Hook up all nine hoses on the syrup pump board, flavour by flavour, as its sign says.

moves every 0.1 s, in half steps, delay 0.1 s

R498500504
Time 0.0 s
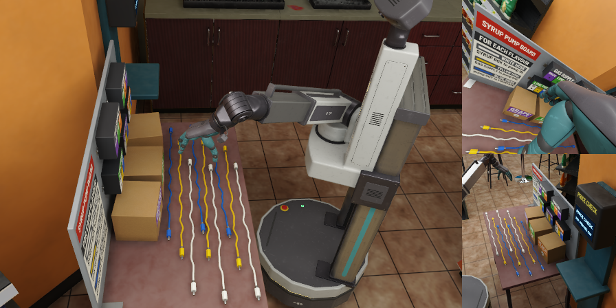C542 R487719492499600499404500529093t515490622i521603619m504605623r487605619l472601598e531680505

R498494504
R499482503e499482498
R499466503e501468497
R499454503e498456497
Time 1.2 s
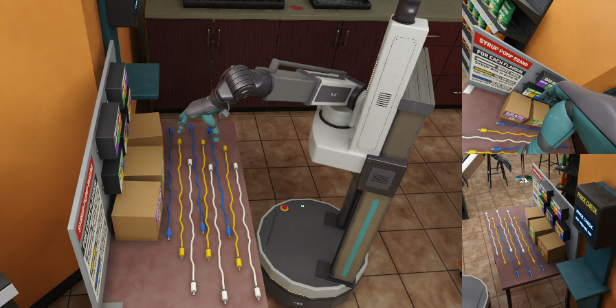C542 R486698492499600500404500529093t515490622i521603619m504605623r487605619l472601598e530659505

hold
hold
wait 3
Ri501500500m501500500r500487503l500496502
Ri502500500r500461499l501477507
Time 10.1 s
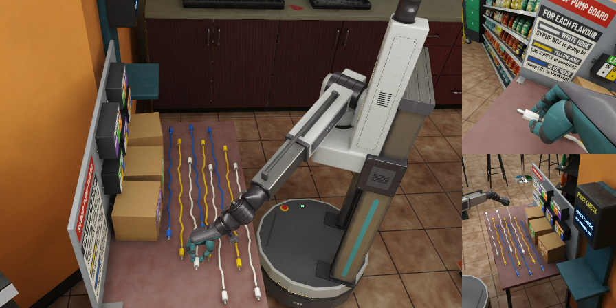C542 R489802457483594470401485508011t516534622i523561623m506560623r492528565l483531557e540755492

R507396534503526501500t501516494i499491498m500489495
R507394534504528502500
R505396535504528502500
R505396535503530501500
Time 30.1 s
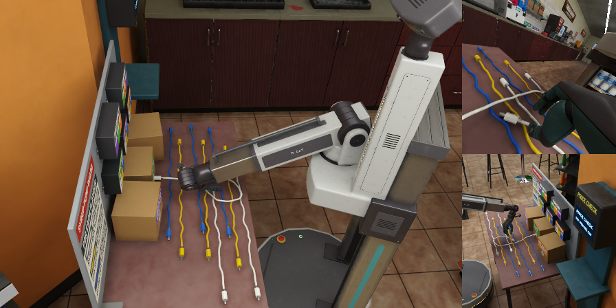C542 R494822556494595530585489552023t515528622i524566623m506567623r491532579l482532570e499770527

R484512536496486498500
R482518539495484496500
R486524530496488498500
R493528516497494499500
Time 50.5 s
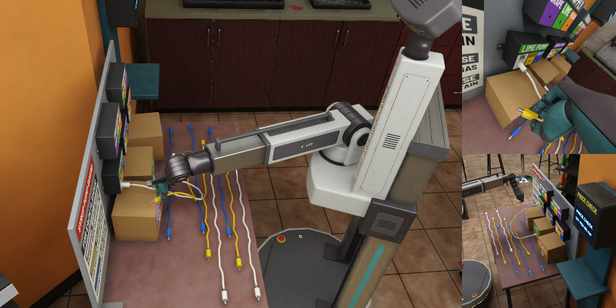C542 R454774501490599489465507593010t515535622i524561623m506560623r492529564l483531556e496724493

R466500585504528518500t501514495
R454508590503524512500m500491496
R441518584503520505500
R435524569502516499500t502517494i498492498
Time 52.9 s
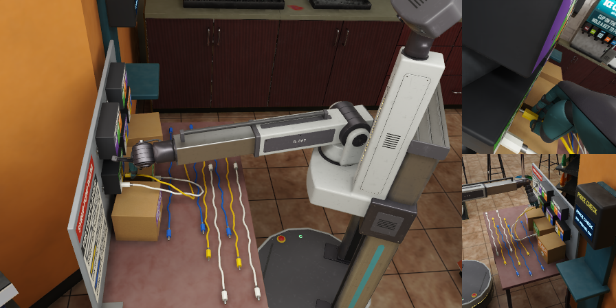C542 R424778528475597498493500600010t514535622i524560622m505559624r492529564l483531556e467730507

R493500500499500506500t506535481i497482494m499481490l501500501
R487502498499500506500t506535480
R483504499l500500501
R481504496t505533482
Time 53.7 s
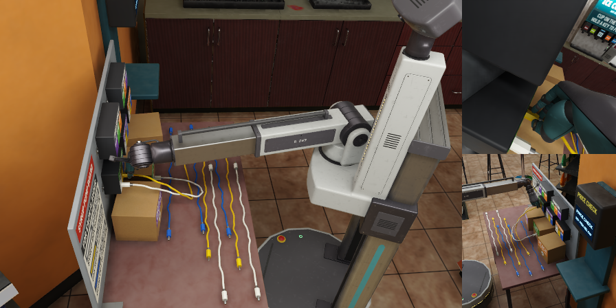C542 R421777527472596498494500600007t512537622i524559622m504559624r492529565l483531557e464730506

Rt504510497i499495499m501491497r500500504l500500506
Rr500501504l500500506
R482508494r500501503
Rl500500504
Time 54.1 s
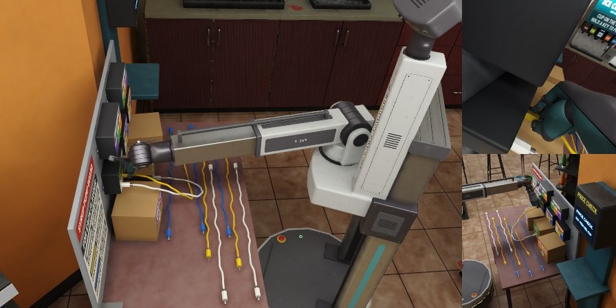C542 R421777527472596498494500600008t512536622i524559622m505559624r492530571l483531563e464730506

R489506497r500500501
R496504500
R501504502
R506502501m501492497
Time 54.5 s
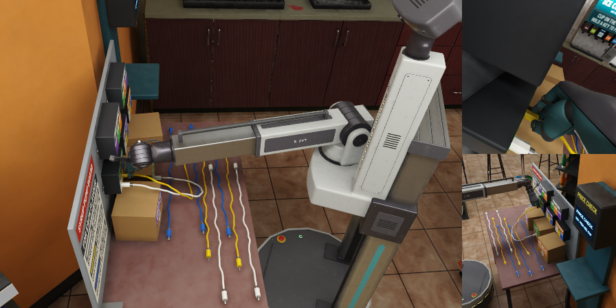C542 R421777527472596498493500600008t513536623i524559622m505559624r492530573l482531565e465730507

R504502502r500500499
Rl501501500
hold
hold
Rt501510497i499496499m500493497
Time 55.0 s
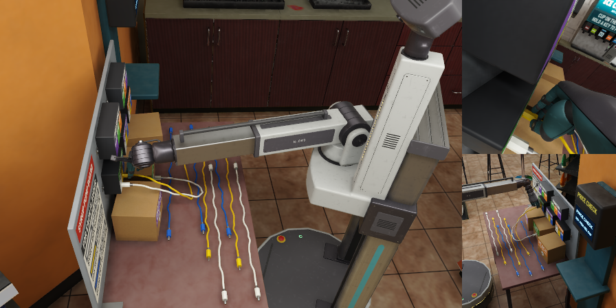C542 R422777527471596498493500600009t515535623i524559622m507559624r492530573l483531565e466730507

Rt501503498i499501500m500499498r499500502l500500502
Rt500496499i500506501m500506499r499501503l500500504
Rt500494499i500508501m500508499l500501506
Rt500493499i500507500m500508499r500501503l500501504
Rt500495500i500504500m500504500
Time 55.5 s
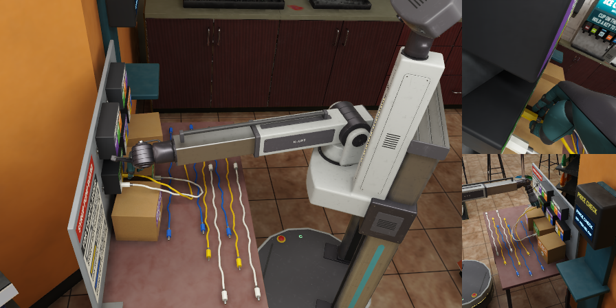C542 R422778527471596497493500600019t515531622i524565623m507565623r491531577l482532569e467730507

Rt500498500i500501500
hold
hold
hold
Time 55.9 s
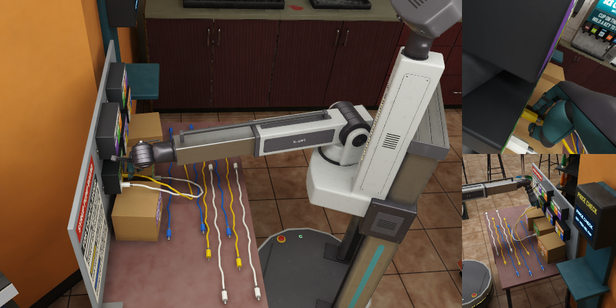C542 R422778527471596497493500600024t515528622i524567623m507567623r491531578l482532570e467730507

R506484501
R512466500498500504500
R522440498495506508500
R533426503495516510500
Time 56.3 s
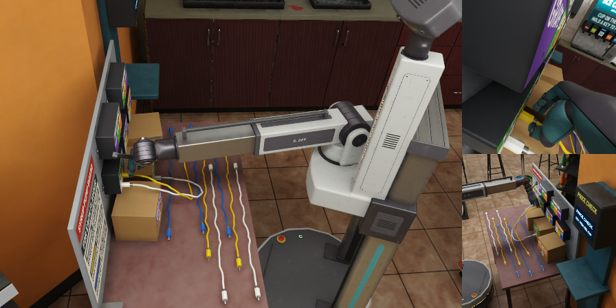C542 R424772527469595497493501600024t515528622i524567623m507567623r491531578l482532570e468727507

R543446523493526507500
R546484544492532503500
R539524556495534496500
R531552558496536490500
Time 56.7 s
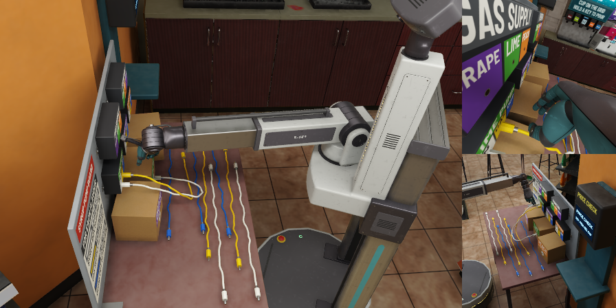C542 R434765534465594499516507598024t515528622i524567623m507567623r491531578l482532570e475719512

R526564561496536490500
R525564562497536492500
R526564564499536491500
R527564566499536491500
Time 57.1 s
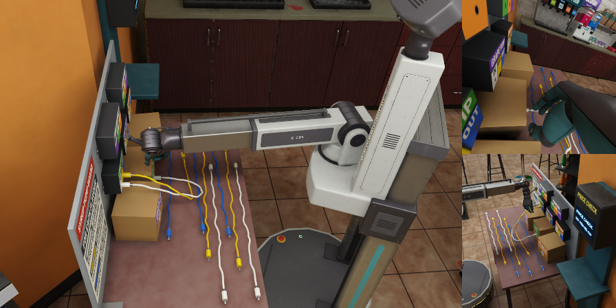C542 R440780548472596506543507590024t515528622i524567623m507567623r491531578l482532570e470730522

R526562569500538493500
R527560570501538494500
R530556571502536496500
R532554574502536496500
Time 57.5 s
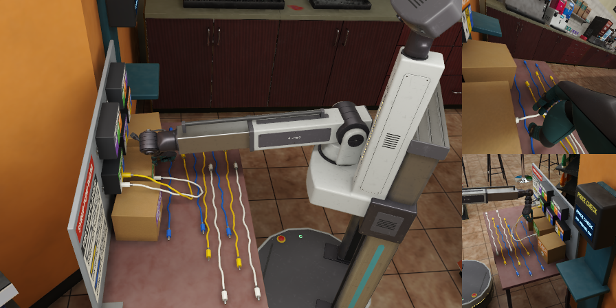C542 R446792561478597512564505576024t515528622i524567623m507567623r491531578l482532570e467739532

R534550578503536498500
R534548578504536500500
R535546579504536500500
R536544581506538501500
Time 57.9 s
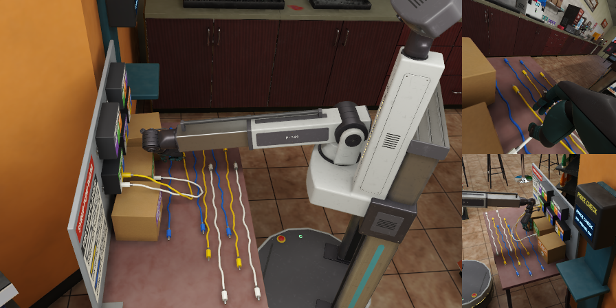C542 R454804581484596521585502553024t515528622i524567623m507567623r491531578l482532570e466752551

R537544583504536502500
R537544583504534502500
R532548581504528500500
R525552574502522496500
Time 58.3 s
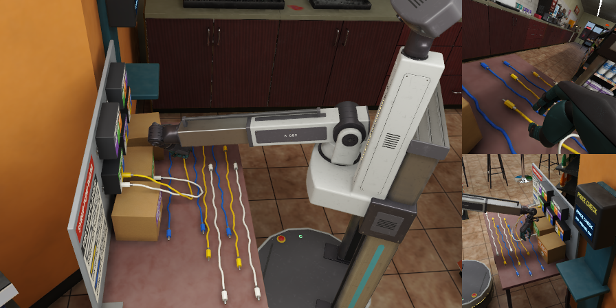C542 R462813596488595527595503532024t515528622i524567623m507567623r491531578l482532570e467759565

R514546553500514496500
R504532528500506496500
R500516512
hold
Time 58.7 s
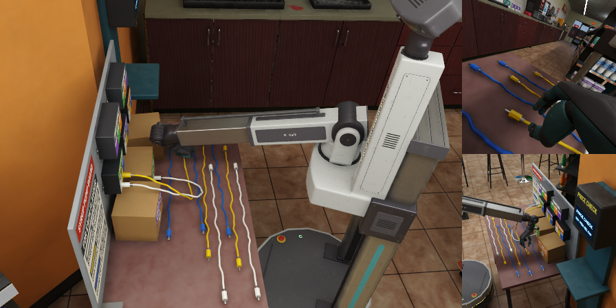C542 R464822606494596529597500523024t515528622i524567623m507567623r491531578l482532570e465769577

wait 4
R500500500
hold
hold
hold
R496504517499502498500
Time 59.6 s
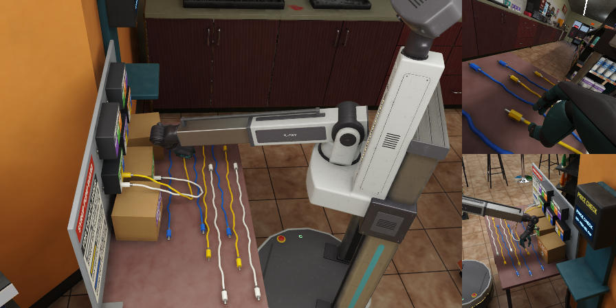C542 R465822606493596529597500524024t515528622i524567623m507567623r491531578l482532570e465769577

R493510530
R492520536500504500500
R492526533500504500500
R496530519
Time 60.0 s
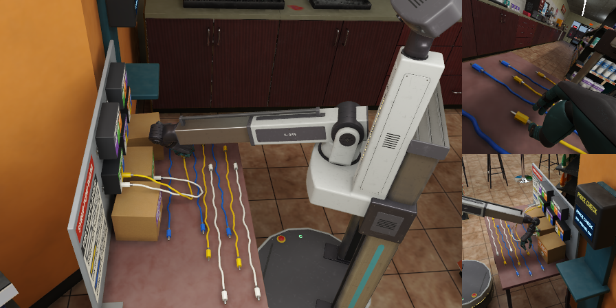C542 R463825612495596529598499521024t515528622i524567623m507567623r491531578l482532570e462773583

R500530507
R501528502
R500524500
R498514501
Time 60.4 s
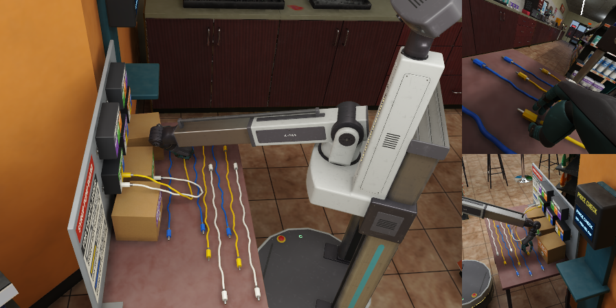C542 R463832614495596528598499521024t515528622i524567623m507567623r491531578l482532570e462778584

hold
hold
Rt500504500i500495499m500496500
Rt500505500i500493499m500495500
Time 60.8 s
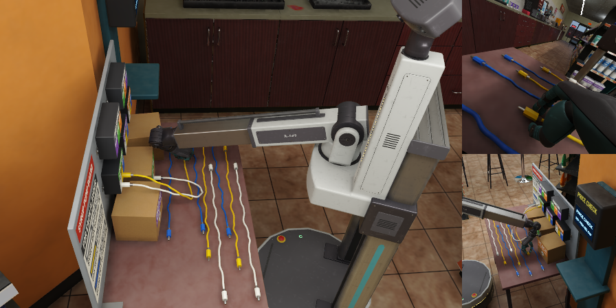C542 R463832614495596528598499521024t515528622i524567623m507567623r491531578l482532570e462778584

Rt500505500
Rt500504500m499494500
Rt500499500i500502501m499494500
hold
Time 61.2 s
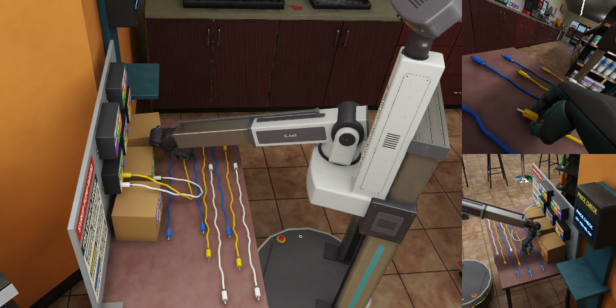C542 R463832614495596529598498521015t515532622i524561623m507563623r491531578l482532570e462778584

R498504501m500494500
Rm500494500
Rm500494500
Rm500493499
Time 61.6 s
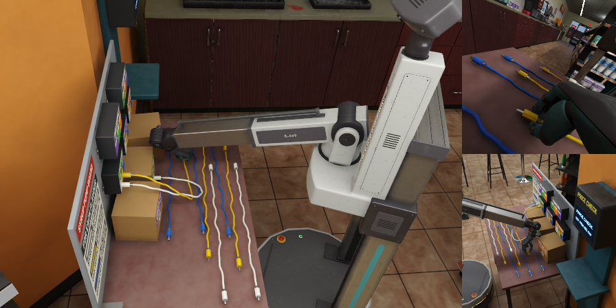C542 R463832614495596528598498521016t515530622i524564623m507558624r491531578l482532570e462778584

Rt501508498i499495499m499496498r500500499
Rt502516495i499492498m499494496r500499496l501500497
Rt502521492i498490497m499491495l502499496
Rt502518493m499490495r500499496
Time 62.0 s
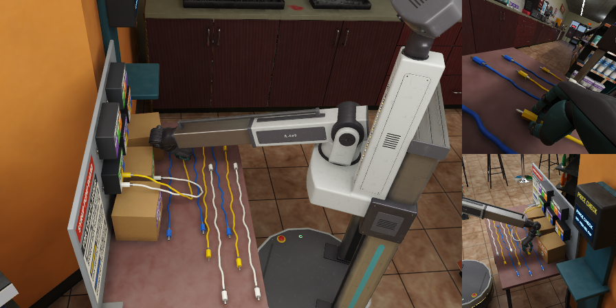C542 R463832614495596528598499521011t515532622i524560622m507557623r491531577l482532568e462778584

Rr500499496l502499496
Rr500499496l501499496
Rr500499496
Rr500499496l501499496
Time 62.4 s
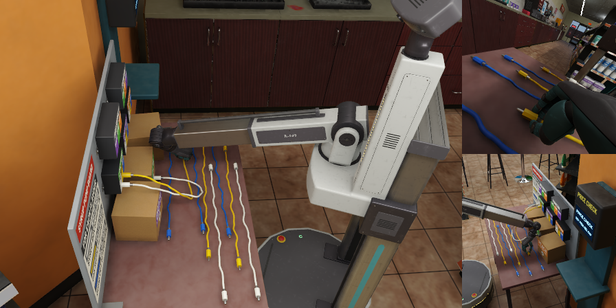C542 R463832614495596529598499521010t515533621i523560622m507557623r492530572l483530563e462778584

Rr500499496l501500497
R507500500
R523496502498502501500r500499496l500501498
R545484505t501514495i499494499m499491496r500499496
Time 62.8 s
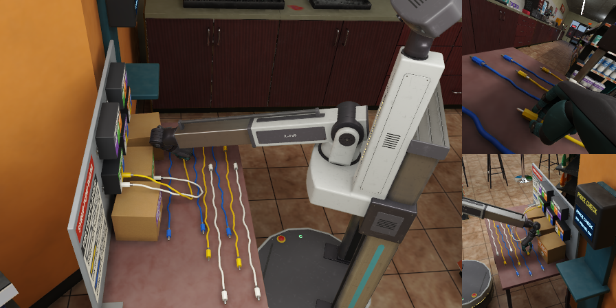C542 R464832613495596528598499521010t515533621i523560622m506557623r492529569l484530559e463778584

R572466507496496500500t501512496i500495499m499493497r500500496l500501498
R589450503493490500500r500500496
R592440497493486500500t501513496m500491497
R584430490491482501500t501515495i499493498m500490496
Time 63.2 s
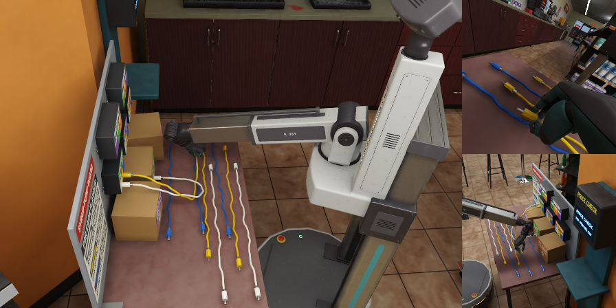C542 R480824614493597524597500525011t515533622i524560622m506557623r492528565l483531557e478771585

R570420484492478503500t502517494i499492498m500489496
R555410478494476506500t502520493i498491498m499488495r500501498
R538404470495472508500
R519402462496470509500i498491497m498488494
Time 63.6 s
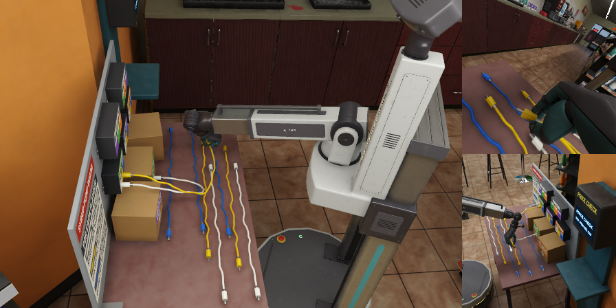C542 R495802608484597517589507545010t516532622i523558622m507556624r492529564l483531556e504748577

R500404458497468511500
R483406454499466510500
R472408451499464510500
R458414448499464510500
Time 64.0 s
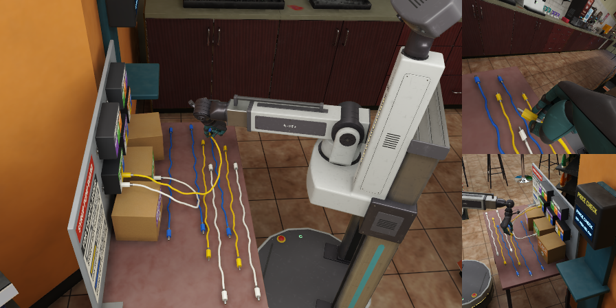C542 R493781598473596510574514566010t516532622i523559622m506556624r492529564l483531556e513729567

R451420448501464509500
R443424446501462506500
R436430446500462504500
R430434445502464503500
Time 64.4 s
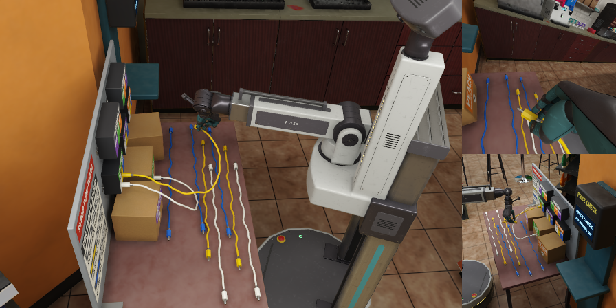C542 R482764585467594502552516584010t516532622i523559622m506556624r492529564l483531556e511715556

R427440444502464503500
R425444440503464501500
R423448440503464498500
R419454437503464498500
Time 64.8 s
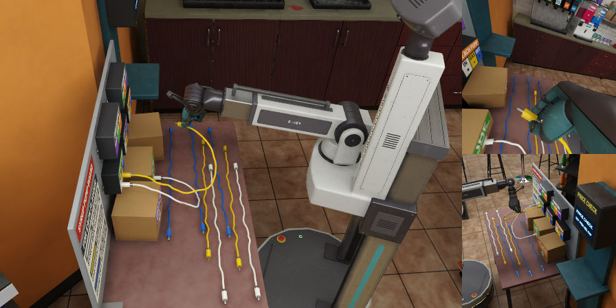C542 R466751572468595496528513595010t516532622i523558622m506556624r492529564l483531556e502705546

R419460437502466496500
R419466435503466493500
R418472433505466492500
R420478432506470494500
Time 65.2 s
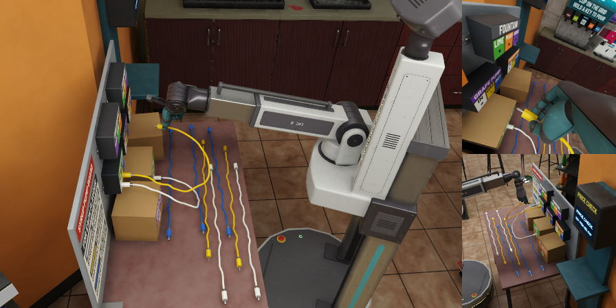C542 R450744558473596492505510599010t515532622i523558622m506556624r492529564l483531556e492700538

R424486432502478496500
R437492440501486497500
R457496458500492500500
R477498479498496501500t501518493i499493498m500490495
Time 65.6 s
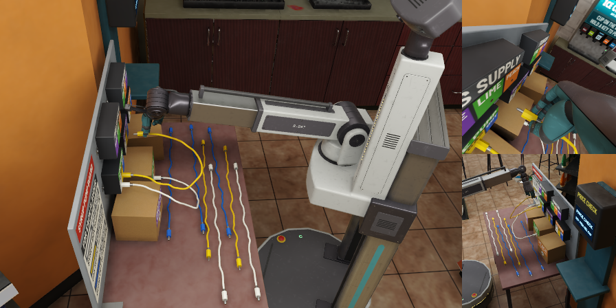C542 R434741543478597491491507599010t515532622i523558622m506556624r492529564l483531556e476696524

R491500494t501516495i499494499m500491496
hold
hold
hold
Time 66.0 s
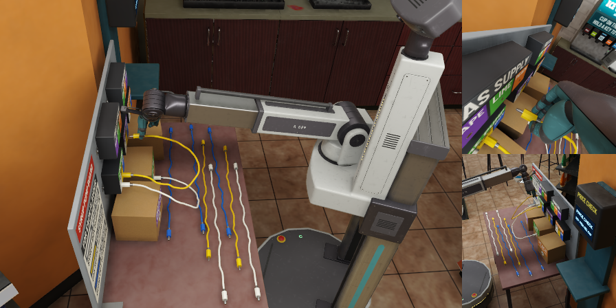C542 R433741542478597490490508599010t515532623i523558622m507556624r492529564l483531556e475696523

hold
hold
R500500504
hold
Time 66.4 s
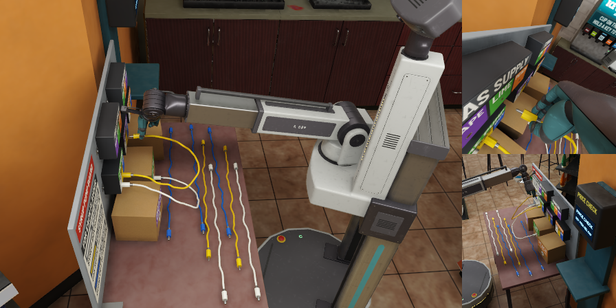C542 R433741542478597490490508599010t515532623i523558622m507556624r492529564l483531556e475696523

R500498504t503516494i499495499
hold
R499500503
hold
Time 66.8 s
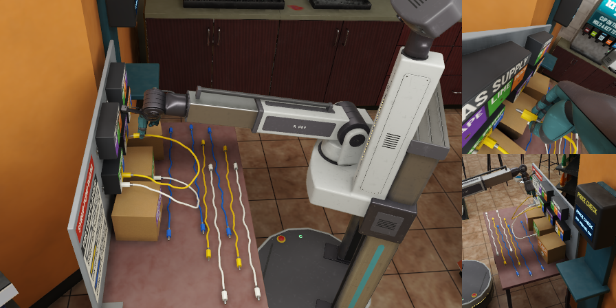C542 R434741542478597490490508599010t515532623i523558622m507556624r492529564l483531556e475696524

hold
R497498502
R488498500
R478498499499502503500
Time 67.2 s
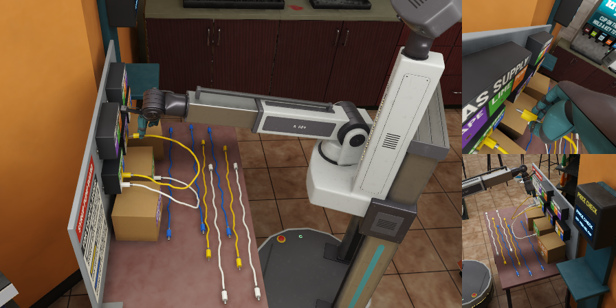C542 R432741542478597490490508599010t515532623i523558622m507556624r492529564l483531556e474696523

R468498498499504503500
R466496498499504503500
R471498499
R478498499
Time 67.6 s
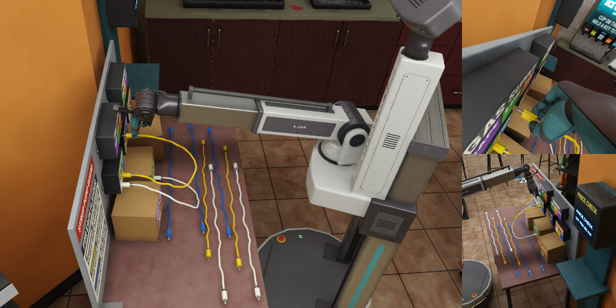C542 R426741541476597491492508599010t515532623i523558622m507556624r492529564l483531556e468696522

R484498501
R487500501t504517494m498490495
R492500503
Rt504518493m499489495
